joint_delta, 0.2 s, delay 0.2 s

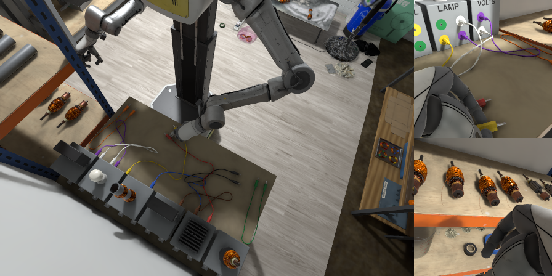R joints -34 11 -12 134 -12 -65 49, 327 -329 847, 12 17 -98, 82 -57 0, 13, tips 16 30 122, 18 72 124, 7 47 80, -11 44 71. L joints 4 63 -57 118 30 -19 54, 402 216 815, -18 -50 -85, -94 33 0, 0, tips 18 -39 122, 19 -62 123, 7 -47 70, -11 -45 62. Torso joints 841. Base. Camera 739 484 1720, -38 -13 -92, -49 87 8

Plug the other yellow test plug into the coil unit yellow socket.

R500501500502501498500501t500499500i500500500m500500499r500500499 L435485618570416393636500t501491496i501508496m500499498r500499499 T499
